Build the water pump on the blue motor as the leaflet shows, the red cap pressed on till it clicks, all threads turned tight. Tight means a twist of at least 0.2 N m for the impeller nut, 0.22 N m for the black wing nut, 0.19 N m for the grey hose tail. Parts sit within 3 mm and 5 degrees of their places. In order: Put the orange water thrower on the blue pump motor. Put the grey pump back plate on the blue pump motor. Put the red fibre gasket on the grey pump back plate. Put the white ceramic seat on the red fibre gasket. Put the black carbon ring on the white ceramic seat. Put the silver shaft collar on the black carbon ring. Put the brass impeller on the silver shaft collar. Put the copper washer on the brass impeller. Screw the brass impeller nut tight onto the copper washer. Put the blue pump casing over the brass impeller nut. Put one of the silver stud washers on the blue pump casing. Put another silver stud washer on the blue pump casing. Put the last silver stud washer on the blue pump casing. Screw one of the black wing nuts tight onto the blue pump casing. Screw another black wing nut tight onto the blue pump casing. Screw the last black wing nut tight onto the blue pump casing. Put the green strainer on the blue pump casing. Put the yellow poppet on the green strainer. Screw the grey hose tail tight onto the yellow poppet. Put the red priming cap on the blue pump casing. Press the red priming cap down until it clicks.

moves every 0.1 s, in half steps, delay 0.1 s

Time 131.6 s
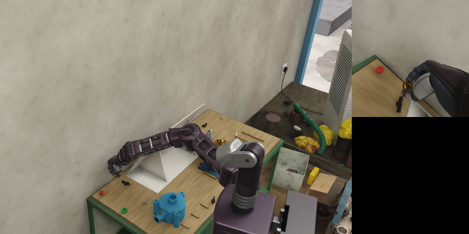C534 R447786566505600507421500562019t513522605i518554605m503554606r489548602l476550592e525718542

R501388496t500512497i500495498
R500390498i500494498m500494498e514446499
R500390498
R500388498
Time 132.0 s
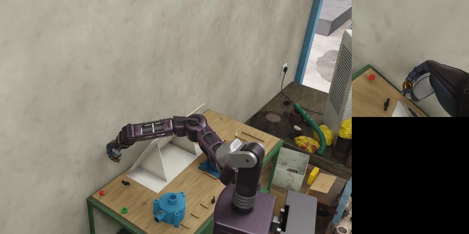C534 R446764566506600507421500562019t513522604i518554605m503554606r489548602l476550592e529708544

R501390496
R501400496
R501408496
R501424496e500466488
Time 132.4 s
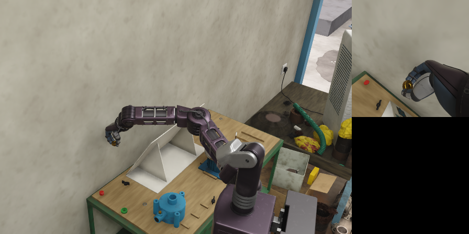C534 R446743566506600507421500561019t513522604i518554605m503554606r489548602l476550592e530700542

R501440496
R501462496
R500482498
R502496498
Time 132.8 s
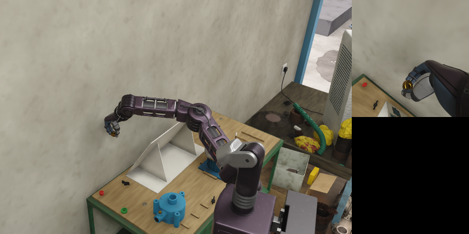C534 R446733566506600507421500561019t513522604i518554605m503554606r489548602l476550592e530694540

hold
hold
hold
hold
B500500495
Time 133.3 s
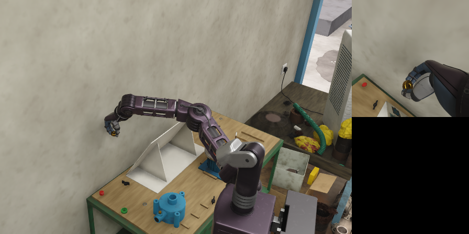C534 R446733566506600507421500562019t513522604i518554605m503554606r489548602l476550592e530694540

B500500485
B500499470
B500498456
B500498444
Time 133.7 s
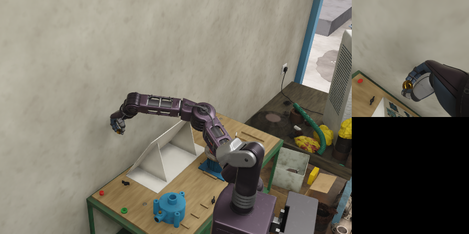C534 R454733573506600507425500566019t513522604i518554605m503554606r489548602l476550592e534694542

B500498435
B499498427
B499498422
B500498421
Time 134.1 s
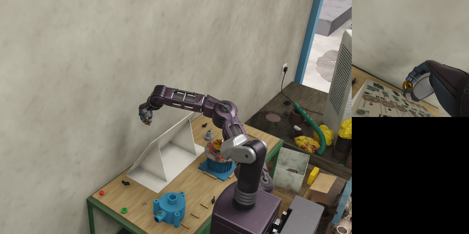C534 R484733593507600505439500579019t513522604i518554605m503554606r489548602l476550592e555694547

B500497424
B500497427
B500498434
B500499444
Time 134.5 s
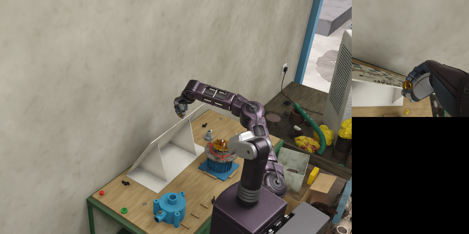C534 R521733608508600503457500590019t513522604i518554605m503554606r489548602l476550592e581694547

B500499456
B500499469
B500499484
hold
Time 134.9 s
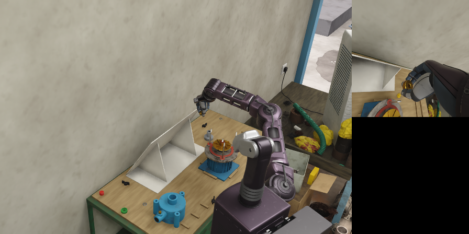C534 R542733612508600503468500595019t513522604i518553605m503554606r489548602l476550592e596694545

hold
hold
hold
hold
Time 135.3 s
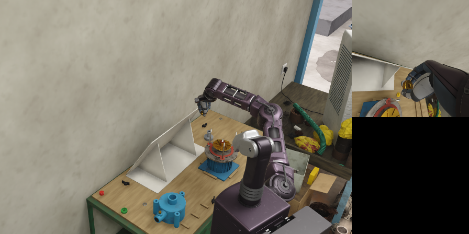C534 R542733612509600503468500595019t513522604i518553605m503554606r489548602l476550592e597694545

R501498496500498500500
R507504495500492500500
R514512492500482500500
R524520492500472500500
R530524491500464500500
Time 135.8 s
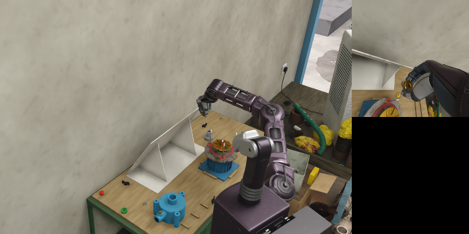C534 R543734612509600503463501593019t513522604i518553605m503554606r489548602l476550592e600695545

R532528490500458500500
R532530490500458500500
R532530490500458502500
R532530490500458502500
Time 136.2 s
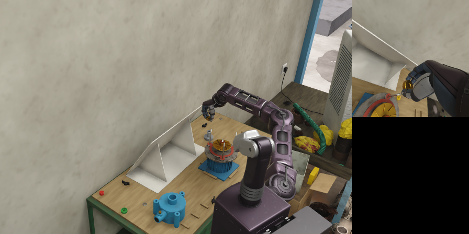C534 R550740611508600505439501579019t513522604i518553605m503554606r489548602l476550592e609701545

R534530490502458500500
R534530490500458500500
R532530490500458500500
R532530490500456500500
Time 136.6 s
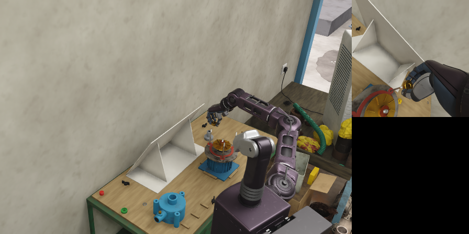C534 R556746610505600507419500559019t513522604i518553605m503554606r489548602l476550592e617707544

R532528490500458500500e515518495
R532528490500460500500
R530526491500462500500
R526522493500468500500
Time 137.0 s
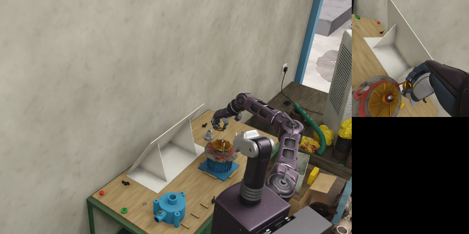C534 R563752608503600508406500533019t513522604i518553605m503554606r489548602l476550592e620711543

R520516493500476500500
R514512492500482500500
hold
hold
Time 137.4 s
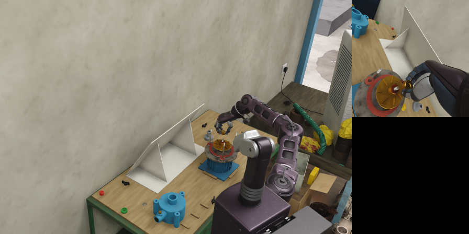C534 R567756608501600509401499515019t513522604i518553605m503554606r489548602l476550592e620714544

hold
R500506492506500499500
R499512486511500498500
R501516486
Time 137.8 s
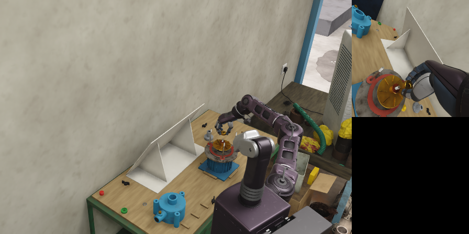C534 R567757607501600510401500514019t513522604i518553605m503554606r489548602l476550592e621714543

R500514492504500501500
R499522496
R498526498
R499522496
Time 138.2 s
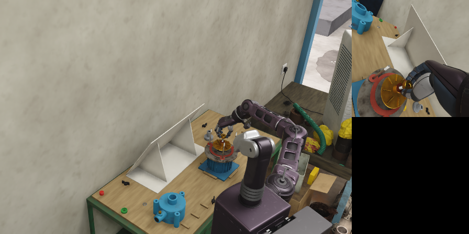C534 R567761606501599514401499514019t513522604i518553605m503554606r489548602l476550592e624716542

R498510498
hold
hold
R498500498500514500500t500509497i499496499m501495498
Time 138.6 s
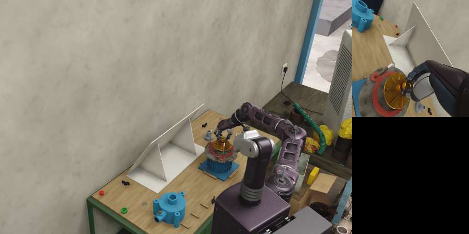C534 R567764606501599514401499514019t513522604i518554605m503554606r489548602l476550592e624717542

R498500498500530498500t500503499i500499499m500498499
R498500498500538498500t500499500i500501500m500501500r500501500
R498498500500538500500e514488492
R498500500500538500500
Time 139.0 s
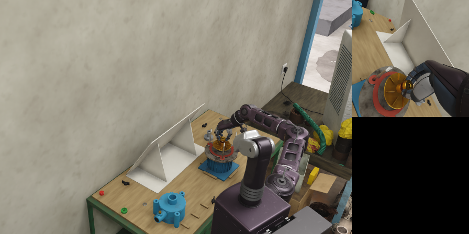C534 R567764606504599513404500530021t512521604i518554605m503555606r489548602l476550592e626716541

R498498500500538500500t500501500i500499500m500499500
R498498498502538500500
R498498498502538500500t501502500m500498500
R498498498500538500500
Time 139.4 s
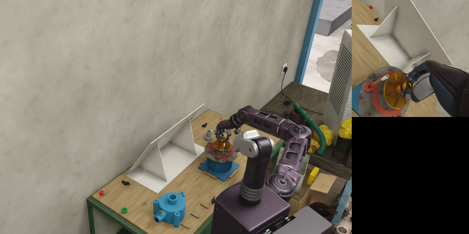C534 R567764606507599512415500553022t512520605i519555605m503556606r489549602l476550592e628714540

R498498498500538500500
R496498497500538500500i500497499
R496498497500538500500m500498499e494486501
R498498500500538500500t501503499
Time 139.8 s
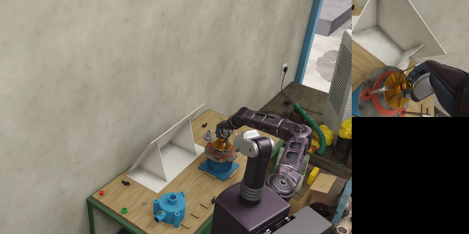C534 R567764606510599510432499573022t512521605i519555605m503555607r489549602l476550592e628713540

R498498500500538500500i499497500
R500498500500538500500
R498500498500538500500
R500500498500538500500t500504500
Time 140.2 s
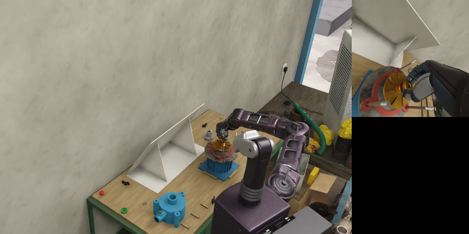C534 R567764606512599507453499588021t513521604i518554605m503554606r489549602l476550592e625711541

R500500498500538500500
R500498500500538500500i500498499
R500500500500538500500
R500500498500538500500
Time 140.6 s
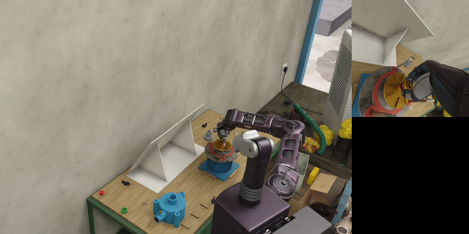C534 R567764607513599503478499598020t513521605i518554605m503555606r489549602l476550592e621710543

R500500498500538500500
R500498498500538498500
R500498498500538498500t501504499e468492510
R500500498500538500500i499499499e466482508
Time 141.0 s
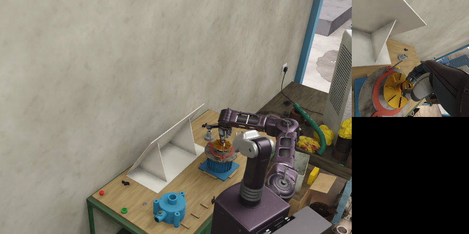C534 R567764607513599500505500600020t513521605i518554605m503555606r489549602l476550592e616710545

R500498498502538500500
R500498498502538500500m500498499e462482507
R500498498500538500500t500504499i500498500e458478506
R502498500500538500500
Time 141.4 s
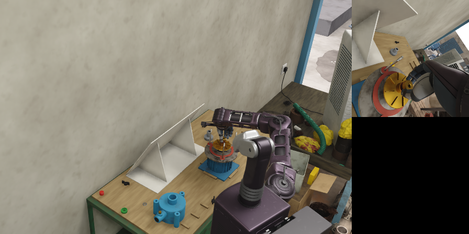C534 R567764607513599497531499595020t513522605i518555605m503555606r489549602l476550592e609707546

R500498498500532498500t500500499i500503500m500502499r500504500l500505500e461482503
R500498498500508500500t500499499i500504500m500503499
R501498496502480502500t500499499i500504500m500504499
R501498496502464502500t500499500m500502501e536494493
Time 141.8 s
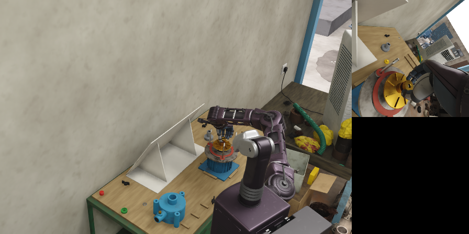C534 R567764607512599494548499588024t513520604i518557605m503557605r489551602l476553592e602703547

R501498494502460502500t500498500m500501501
R499498496500460502500
R497498495500458502500i500499500
R499498496502460502500t500500501i500500501m500502500r500507500l500507500
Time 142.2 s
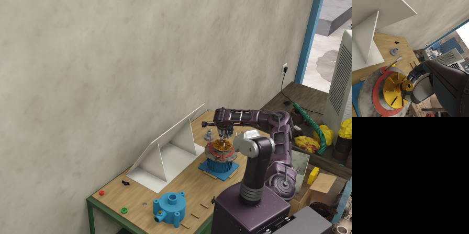C534 R567764607511599498524499597028t513518604i518559605m503559606r489552602l476555592e610703545

R501498496501460504500t500501501m500501500e545520490
R501498496499460504500e542530492
R501498496500460502500
R501498496500460502500l501500500
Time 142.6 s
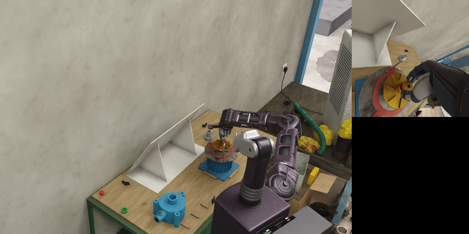C534 R567764607510600501496500600028t513519605i518559606m503560606r489559602l476561592e618706543

R499498496499460504500
R499498496499460504500
R501500496500462502500
R501500496498462502500
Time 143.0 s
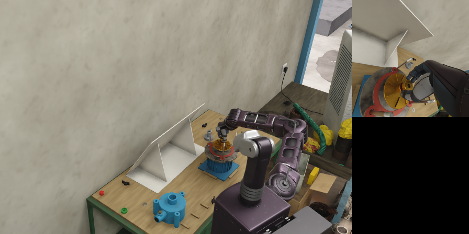C534 R567764607507600503468499595028t513519605i518559606m503560606r489559602l477561592e624709541

R499498496498460502500
R500498498499460504500
R500500498500460502500
R500500498498460502500
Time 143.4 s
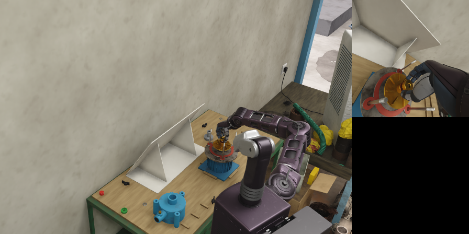C534 R567764606505600504444500583028t513519605i518559606m503560606r489559602l477561592e627710540

R501498496498460502500
R501498496498460502500
R500498498498460502500
R498500498498460502500
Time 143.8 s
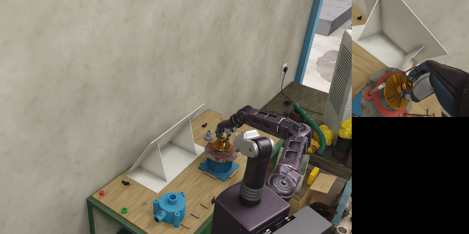C534 R567764606503600503424500564028t513519605i518559606m503560606r489559602l477561592e627712540

R498500498500460502500t500505500i500496500m501495500r500496500l500496500
R499498496500460500500t500506499i500496499m501497499
R501498496498458500500t500504500m500496500
R500498498498460500500t500505499i499496499m500499499r500494500l500494500
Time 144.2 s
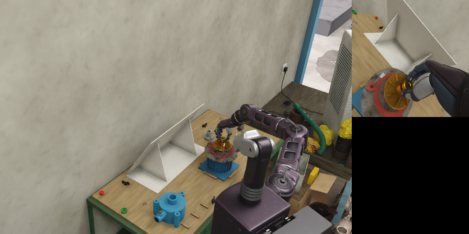C534 R567764606501600503409500541022t513521605i518556606m504557606r489556602l477558592e624715542

R498500500498460500500t500509498i499494499m500498499
R498500500498460500500t500512496i499493498m500497498
R498498498498470500500t499513496i500492498
R500498500498520500500e514486492
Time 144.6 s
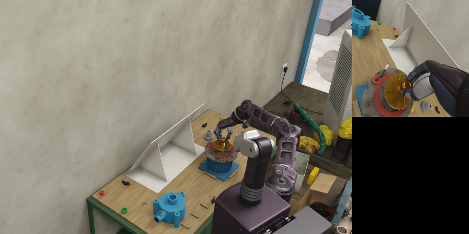C534 R568764606500600501401500514020t515523604i517555605m503555605r489551602l477552592e617717545

R500500500500574498500t498513496
R500498498500600500500
R498498498502600500500m500498500
R498500500502596500500
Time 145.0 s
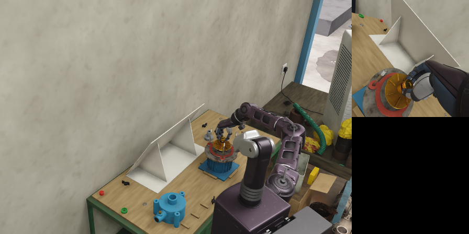C534 R568764606501600500412501547019t513524604i518555605m503556605r489551602l477552592e624714542

R498500500502596500500e509486494
R498500502502596502500e493504505
R500500502502604500500
R500500502500614500500e449486521
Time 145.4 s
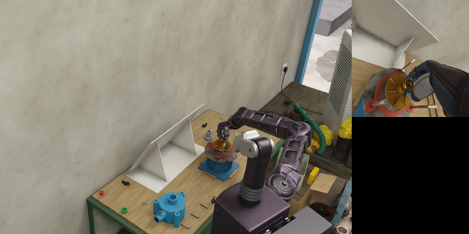C534 R567764606500600500459501591019t512524604i518555605m503556605r489551602l477552592e627711540

R502500502500622500500t502512497m500496499
R502498502502620500500e407466527
R502498500502584498500
R502498498502540498500
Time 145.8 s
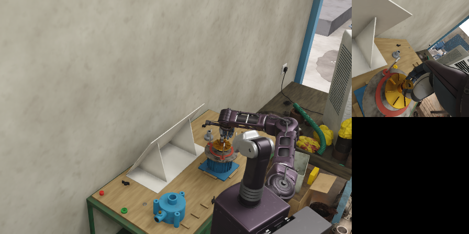C534 R567764607500600500536501593019t512523604i518554605m503555605r489551602l477552592e614708545

R502498498
Rt502512497i499495499m501498499
hold
R500498498500500500500t501511497
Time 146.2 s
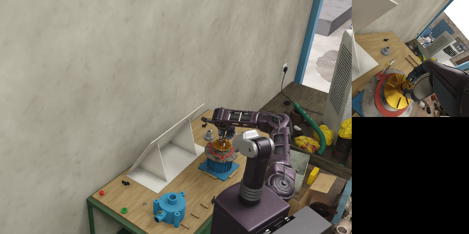C534 R567764607500600501552499585019t513523604i518554605m503555605r489551602l477552592e609706546

hold
hold
hold
R500498498498452502500t501508498i500497499m500499500
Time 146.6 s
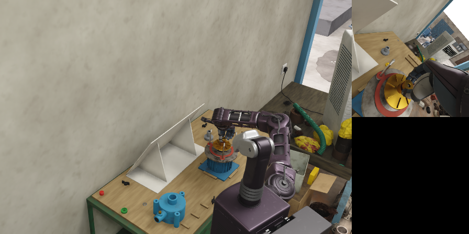C534 R567764607501600501552499585020t513522604i518554605m504555605r489551602l477552592e609706546

R500500498498406502500t500502500i500499500
R503498496500378502500t500498500i500501500m500501500r500501500l500501500e591514470
R503498496500380502500t499497500i500504500m500504500r500504500l500504500
R499498496500384502500
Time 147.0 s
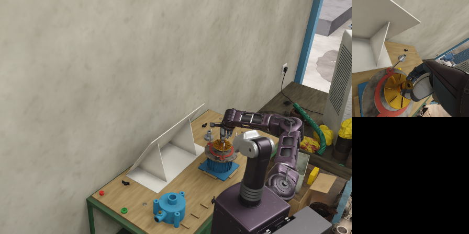C534 R568764607501600499495501600023t514520605i518556606m504556605r489551602l477553592e620707543

R497498495500394502500t499499500m500502500
R497498495502400502500
R498496498502406502500
R498496500502406502500t499505500i500496500m500496500l500501500
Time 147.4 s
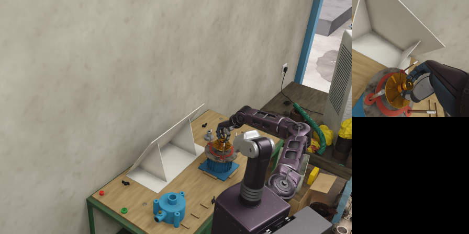C534 R567764606501600499430501572027t513519605i518558606m504559605r489554602l477556592e627711540

R498498498502400500500t500506499i500497499m500499500
R498498498500396502500t500510498i500495499m500499500r500498500l500498500
R499498496500456502500t501513496i499493498m500499499
R496498497502540500500i499492498
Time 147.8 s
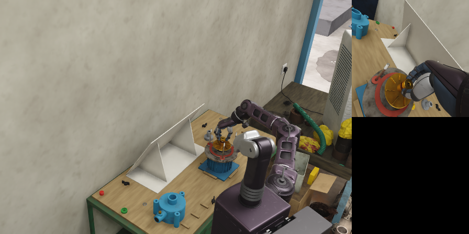C534 R568764606501600499401501514021t514523604i518557605m504557605r489554602l477556592e618716544

R499498496502592498500t500514496m500497499r500498500l500498500
R498498498502602500500i500492498
R496498499502600500500t501512497
R496498499502596500500
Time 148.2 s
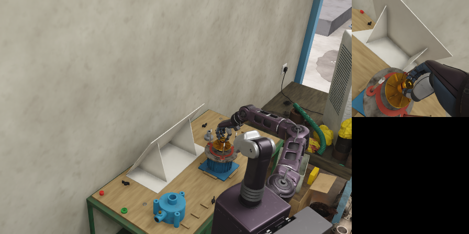C534 R568764606501600499425501566020t512524604i518556605m504557605r489551602l477553592e626714541

R498498500502596502500i499492498
R498498502502604502500
R498498502502614500500
R500498502502620500500
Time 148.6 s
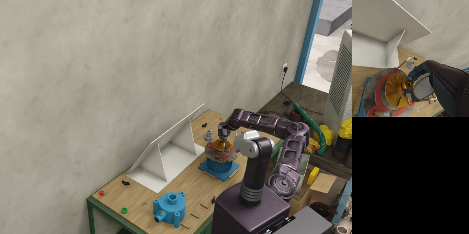C534 R567764606500600499484500599020t512523604i518555605m504556605r489551602l477553592e625711541

R500500502500618500500t502512497i499494498e409466528
R500498500500556498500t501506499i500497500m500499500
R500496500500466498500t500499500i500501500m500501500e520480490
R505500497500402500500t500498500i500504500m500503500r500503500l500503500
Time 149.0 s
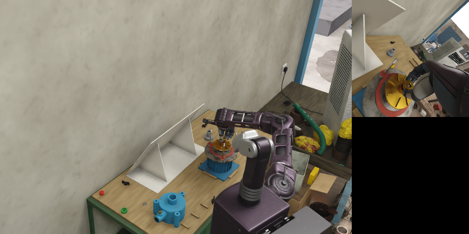C534 R567764607500600500537500593020t512523604i518555605m504557605r489551602l477553592e612707545

R505498497500384502500t500498500
R503500496500388500500m500501500
R496498497500396500500r500504500l500504500
R494498497500402500500r500506500l500506500
